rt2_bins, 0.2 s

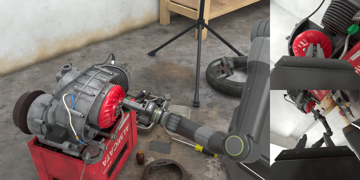R 456 -37 315, -21 95 23, -67 3 -74, 58. L 436 550 411, 85 49 19, 36 -27 -90, 12. Camera -333 1043 1117, 67 -47 -58, -60 -80 -4

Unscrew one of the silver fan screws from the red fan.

0 128 128 128 128 128 128 120 127 129 129 76 97 120 203
